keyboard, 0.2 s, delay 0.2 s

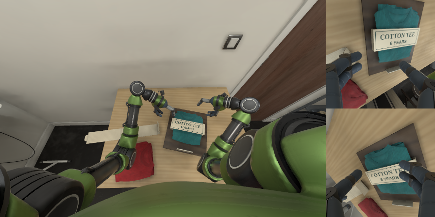R 256 599 360, -36 91 23, 76 42 -50, 69, tips 0 -44 145, 12 42 147, -12 42 146. L 23 599 323, 40 91 -13, 86 -42 -29, 70, tips 0 44 146, 12 -43 147, -12 -43 147. Base. Camera 766, 0 85 52, 100 0 0

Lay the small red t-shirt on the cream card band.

R> r1 s2 L> r1 s2 B -45 3 1.0
